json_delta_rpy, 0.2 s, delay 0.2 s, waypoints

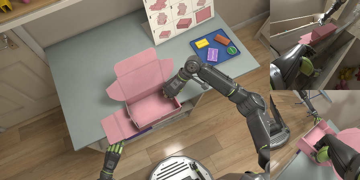R 491 -119 911, 1 1 -100, -23 97 1, 3, tips 16 32 124, 21 51 126, 3 49 123, -12 46 121, -27 49 109. L 408 226 768, 70 -54 -46, -22 45 -87, 65, tips 15 -7 124, 21 -86 125, 4 -87 125, -13 -87 122, -27 -89 109. Base. Camera 215 116 1867, 38 -8 -92, -40 -91 -9

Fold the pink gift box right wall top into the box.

{"right": {"position": {"x": -1.3, "y": -0.7, "z": -13.0}, "rotation": {"roll": -0.4, "pitch": 0.6, "yaw": 0.2}, "grip": 0.00, "thumb": {"thumb_x": 5.0, "thumb_y": 41.1, "thumb_z": -22.0}, "index": {"index_x": -3.0, "index_y": -26.9, "index_z": -14.0}, "middle": {"middle_x": 1.4, "middle_y": -7.2, "middle_z": -3.9}, "ring": {"ring_x": 1.1, "ring_y": -3.6, "ring_z": -1.7}, "little": {"little_x": -0.2, "little_y": -0.7, "little_z": 0.0}}, "left": {"position": {"x": 2.8, "y": 10.1, "z": 39.3}, "rotation": {"roll": 0.1, "pitch": 0.3, "yaw": 1.0}, "grip": 0.68, "thumb": {"thumb_x": 0.0, "thumb_y": 0.0, "thumb_z": 0.5}, "middle": {"middle_x": -0.1, "middle_y": -0.3, "middle_z": 0.0}, "ring": {"ring_x": -0.4, "ring_y": -0.5, "ring_z": -0.3}, "little": {"little_x": 0.0, "little_y": -0.1, "little_z": 0.3}}, "base": {"forward": 0.1, "left": 0.1, "turn_left": 0.1}}
